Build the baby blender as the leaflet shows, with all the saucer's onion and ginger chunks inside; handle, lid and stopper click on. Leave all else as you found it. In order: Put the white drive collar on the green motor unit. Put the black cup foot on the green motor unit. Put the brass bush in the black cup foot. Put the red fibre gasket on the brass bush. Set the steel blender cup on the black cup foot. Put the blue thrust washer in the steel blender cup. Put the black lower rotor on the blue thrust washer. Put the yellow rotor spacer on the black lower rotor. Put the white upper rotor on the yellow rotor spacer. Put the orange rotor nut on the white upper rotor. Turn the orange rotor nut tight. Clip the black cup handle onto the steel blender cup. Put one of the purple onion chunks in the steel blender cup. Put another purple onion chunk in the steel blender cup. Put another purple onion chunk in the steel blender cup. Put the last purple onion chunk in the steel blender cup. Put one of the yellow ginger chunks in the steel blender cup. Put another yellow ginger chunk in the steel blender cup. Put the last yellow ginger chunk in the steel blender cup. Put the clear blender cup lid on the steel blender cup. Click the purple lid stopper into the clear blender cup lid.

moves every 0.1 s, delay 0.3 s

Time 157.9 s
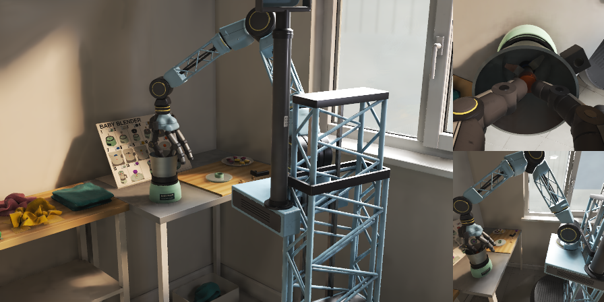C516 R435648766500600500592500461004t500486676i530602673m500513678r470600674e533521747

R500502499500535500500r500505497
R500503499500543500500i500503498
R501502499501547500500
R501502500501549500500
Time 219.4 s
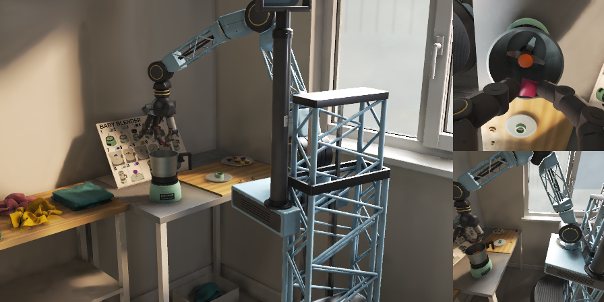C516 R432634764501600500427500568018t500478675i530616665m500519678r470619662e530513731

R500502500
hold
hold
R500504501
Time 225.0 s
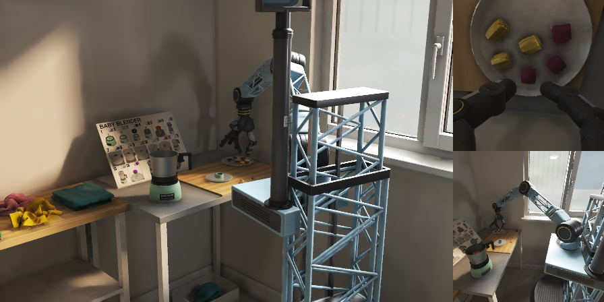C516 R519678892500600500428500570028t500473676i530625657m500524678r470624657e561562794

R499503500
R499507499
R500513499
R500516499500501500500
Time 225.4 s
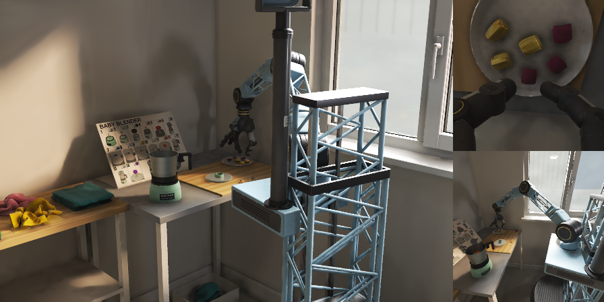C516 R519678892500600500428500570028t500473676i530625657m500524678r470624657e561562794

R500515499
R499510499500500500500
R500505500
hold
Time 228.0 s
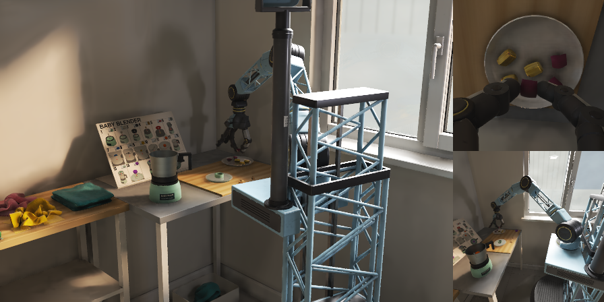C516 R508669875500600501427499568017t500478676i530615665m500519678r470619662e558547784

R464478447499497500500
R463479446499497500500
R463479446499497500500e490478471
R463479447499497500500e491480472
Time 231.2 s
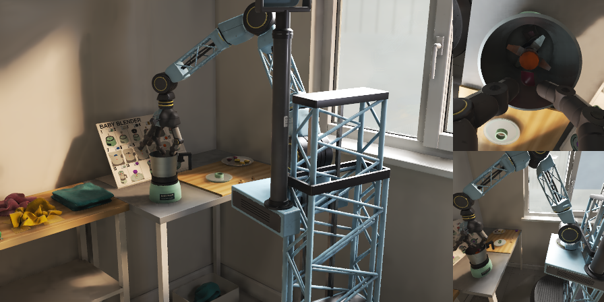C516 R437644771500600500414500551023t500475676i530615665m500521678r470619662e531516737

Rr500502498
Ri500503497
hold
Rr500503497
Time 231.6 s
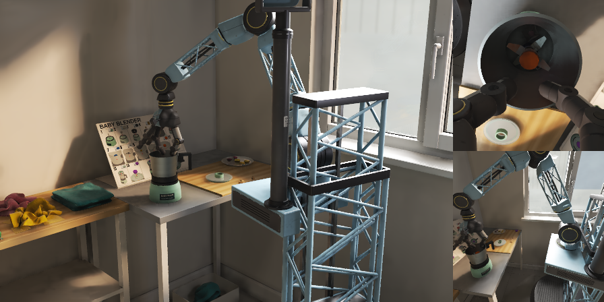C516 R437644771500600500414500551026t500474676i530622659m500523678r470624658e531516737

hold
hold
R500493500t500498500m500502500
R500485500
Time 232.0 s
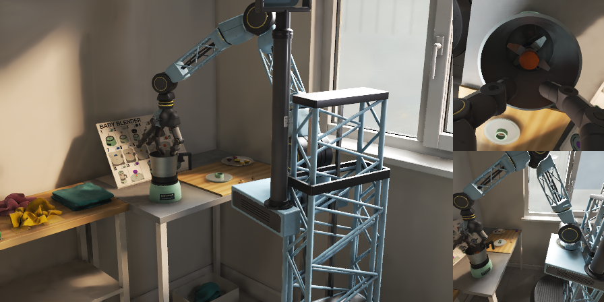C516 R437644771500600500414500551026t500474676i530624657m500524678r470622660e531516737

R500478500e508495496
R501476502500499500500
R506484511500498500500
R513494521
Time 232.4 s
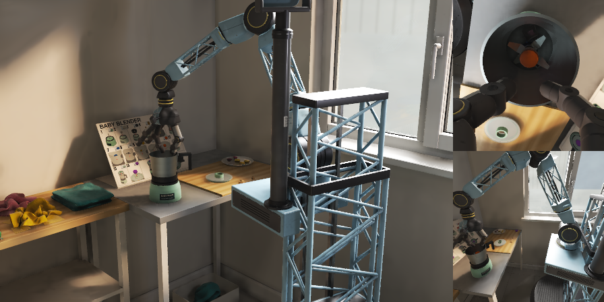C516 R437640771500600500414500551029t500473676i530624657m500525678r470622659e533515735

R521504536499498499500
R528509547499497499500
R531514554500494500500
R533516556500491500500
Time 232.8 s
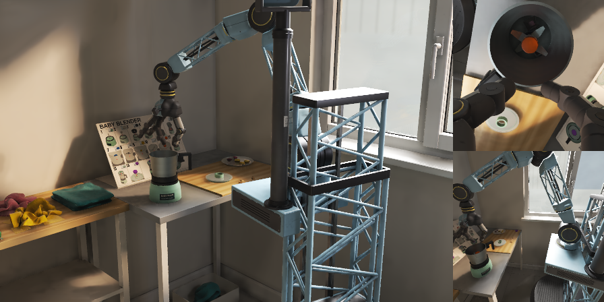C516 R443635780500600500413500549030t500472676i530624657m500525678r470622659e537514737

R534518557500490500500
R534518557501491500500
R533518556501492500500e515516531
R533518556501493500500
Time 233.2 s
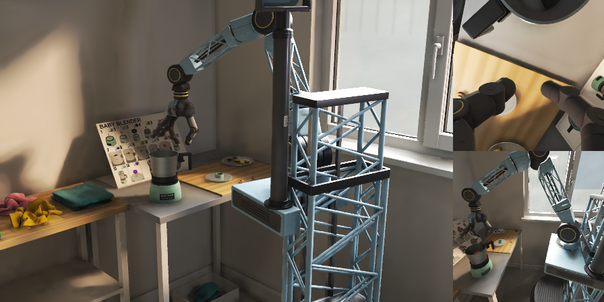C516 R456642803500600499408501538030t500472676i530624657m500525678r470622659e542518748

R533519557500493500500
R533519556500493500500
R533520555501494500500
R533520556501494500500
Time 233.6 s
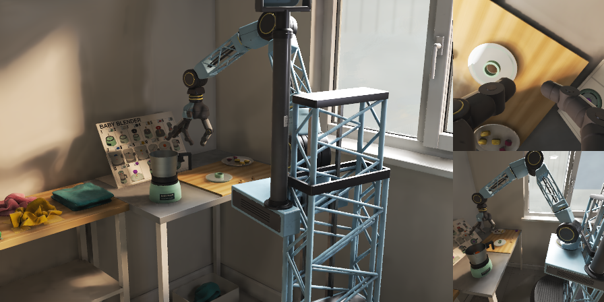C516 R469649825500600499404500529030t500472676i530624657m500525678r470622659e548526761

R533519556501493500500
R532520556501492500500
R532520556501490500500e516533532
R532521556501489500500
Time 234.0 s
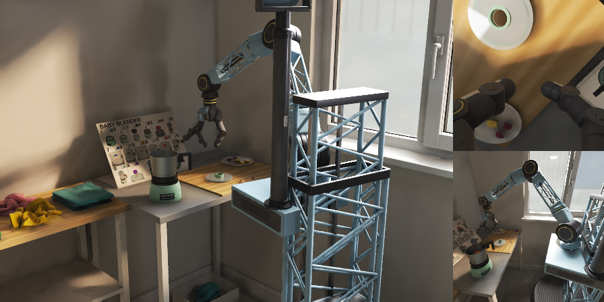C516 R483657848500600499402500519030t500472676i530624657m500525678r470622659e553537775

R533522556501491500500
R531523554501494500500
R528522549501496500500
R524522542
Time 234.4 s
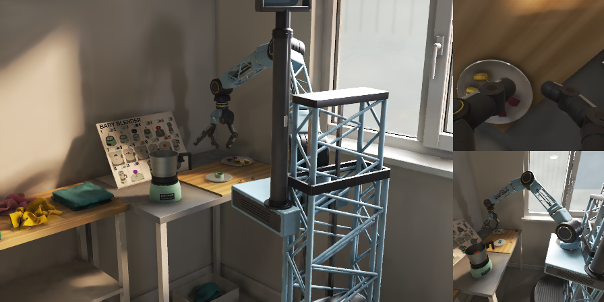C516 R497666873500600499400500505030t500472676i530624657m500525678r470622659e559553789

R516518527
R508514514501499499500
R502507505
R499502501501500500500
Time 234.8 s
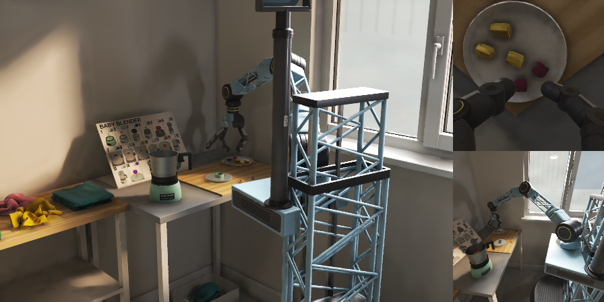C516 R508675892500600499400500500030t500472676i530624657m500525678r470622659e561568798

hold
hold
hold
hold
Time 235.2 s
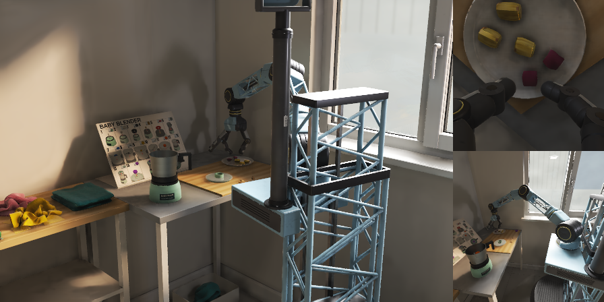C516 R510678894500600499400500499030t500472676i530624657m500525678r470622659e561569799

R500504500
R499509500
R499515500
R499516499
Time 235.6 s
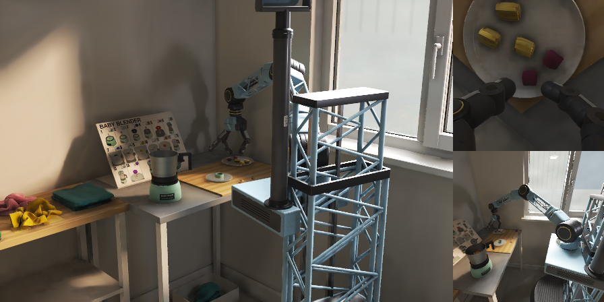C516 R509678894500600500400500499030t500472676i530624657m500525678r470622659e561569799

R500514499
R500509500
R500504500
hold
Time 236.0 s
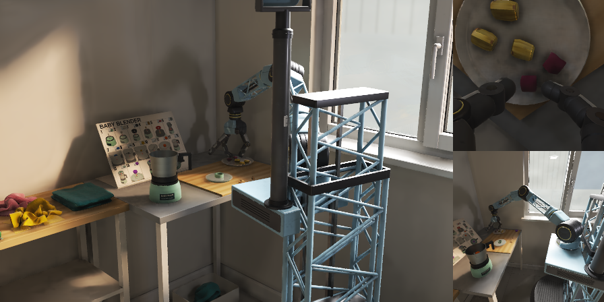C516 R509685894500600500400500499030t500472676i530624657m500525678r470622659e560572800

Rt500504500m500497500r500503497
Rt500507500m500493500
Rt500510500m500490500
Rt500502500m500498500r500503498
Rt500502499i500498502m500498499r500502499
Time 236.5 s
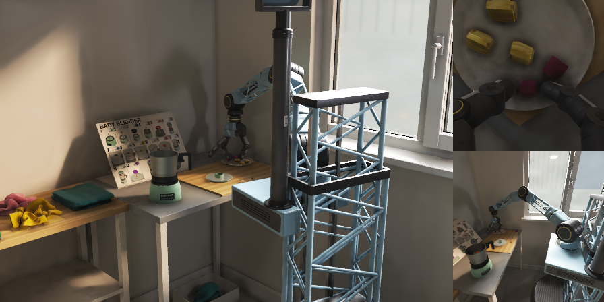C516 R509685894500600500400500499025t500474676i530624657m500523678r470622660e560573800

Rt500501499i500496503r500500499
Rt500502500i500496504m500497500r500499501
Ri500497503m500498500
Ri500498502r500501499
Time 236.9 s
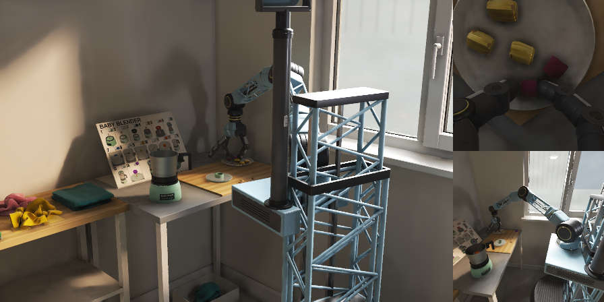C516 R509685894500600500400500499018t500478676i530624658m500519678r470624658e560573800

R500498500i500499501
R500492500
R500483500t500502499r500499501e504493497
R500475500500502500500i500501499r500498501e504490495
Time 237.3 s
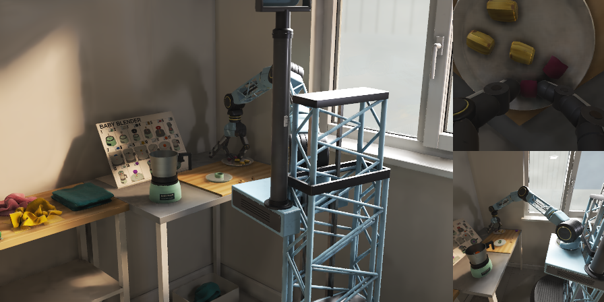C516 R509685894500600500400500499018t500478676i530620661m500519678r470621660e560572800

R497473494500503500500
R490474483
R482474469500502500500
R475474457500503500500
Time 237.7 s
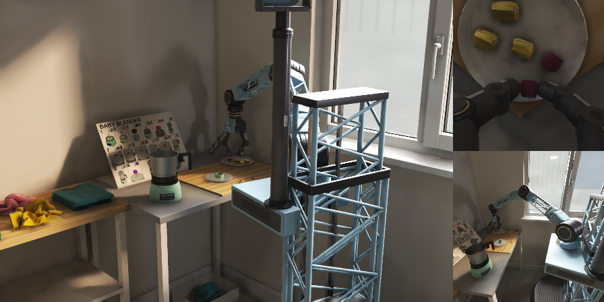C516 R509676894500600500400500501017t500478676i530620661m500519678r470619662e561568798

R471475449500505500500
R469475445500508500500
R469477445499509500500
R468478444499509500500e490468471
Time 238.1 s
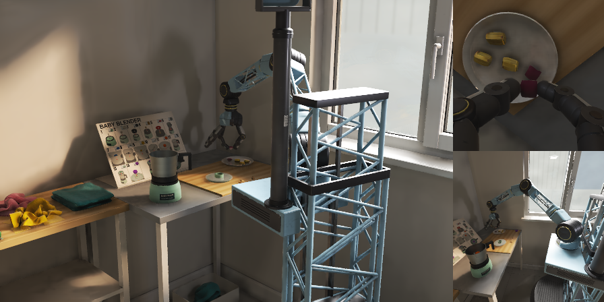C516 R500667880500600501400500505017t500478676i530619662m500519678r470619661e559552788

R468480444499508500500
R467480444499507500500
R466480444499506500500
R467480444499506500500
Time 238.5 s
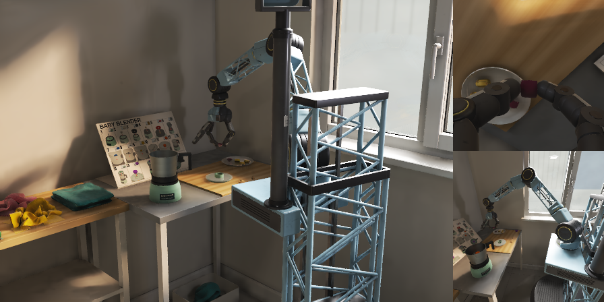C516 R486656853500600501402500519017t500478676i530619662m500519678r470619661e554536774

R468480445499506500500
R467480444499507500500
R467481444499507500500
R468481444499507500500e490485472
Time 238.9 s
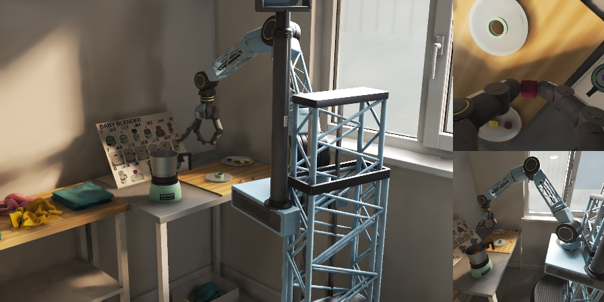C516 R471648829500600501404500528017t500478676i530619662m500519678r470619661e548525760

R468482444499508501500e491486474
R467483444499510501500e489487473
R467484444499510500500e487489474
R466486443499508500500e487492476
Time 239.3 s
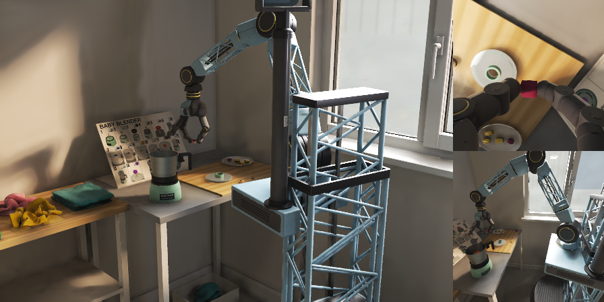C516 R459641808501600501407500537017t500478676i530619662m500519678r470619661e543518747

R469491447500505500500e487494480
R473496452500503500500
R479502465
R488508481499501500500
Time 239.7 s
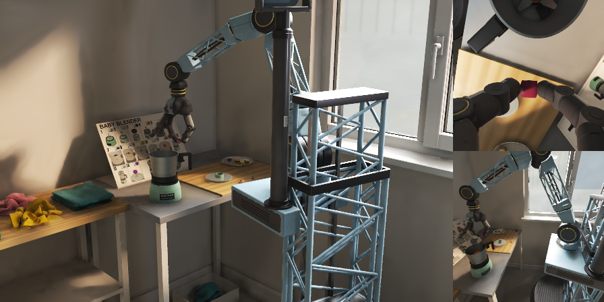C516 R445635784500600500413500549017t500478676i530619662m500519678r470619661e537514737

R495510493
hold
hold
hold
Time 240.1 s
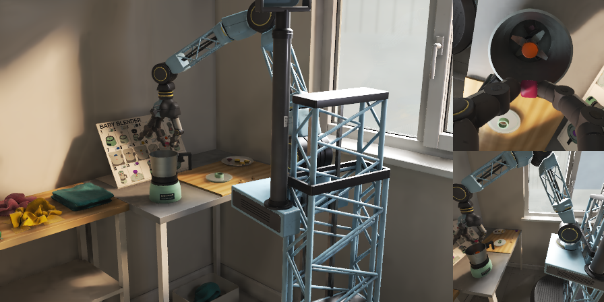C516 R438636771501600500414500551017t500478676i530619662m500519678r470619661e533514735

R501507500
R501514500t500501500i500502498
R501518500i500501499m500499500
R500516500t500499500i500501500m500501500
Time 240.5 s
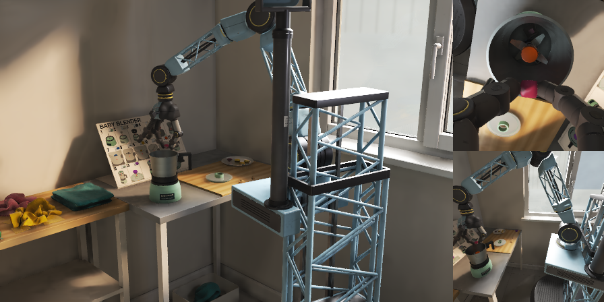C516 R438638771500600500414500551017t500478676i530619662m500519678r470619661e533515735

R500510500
R500503500t500499500m500501500
Rt500498500i500501500m500501500
Rt500497500i500498502m500503500
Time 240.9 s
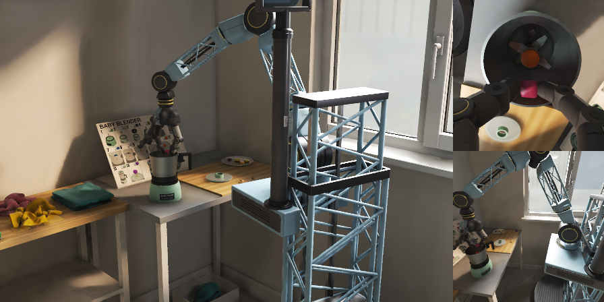C516 R438644771501600500414501551019t500478676i530618663m500520678r470619661e531516738

Ri500500501
Ri500503498r500503498
Ri500505495r500504497
Ri500505495r500504497
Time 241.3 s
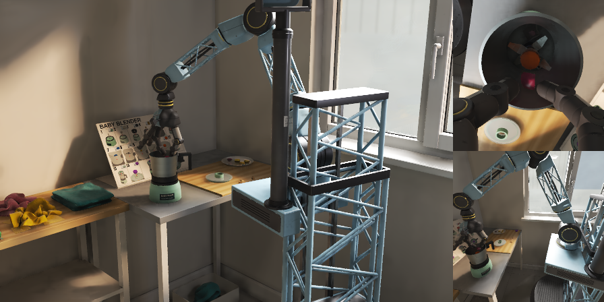C516 R438644771500600500414500551024t500475676i530618663m500522678r470619661e531516738

Ri500504496r500503498
Rr500502498
Ri500502499
hold
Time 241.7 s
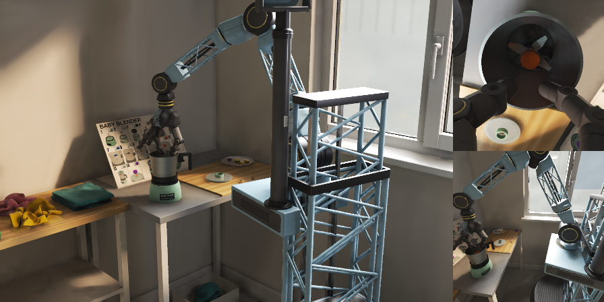C516 R438644771500600500414500551025t500474676i530622659m500523678r470623658e531516738

hold
R500496500
R500489500
R500481500500502500500t500498500m500503500
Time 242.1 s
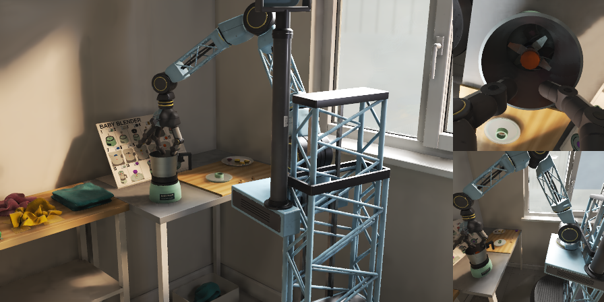C516 R438644771500600500414500551025t500474676i530625657m500523678r470624657e531516738

R500476500500505500500
R503480505500506500500t500498500
R508489513500505500500
R514499525500504500500
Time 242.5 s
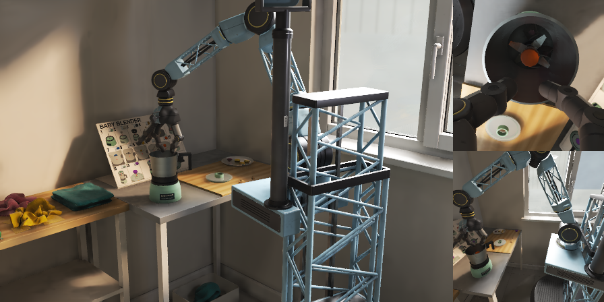C516 R438637771500600500416500554028t500473676i530625657m500525678r470624657e533514734

R521507538500504500500
R526513547500512500500
R529516553500524500500e506508520
R530518554500530500500
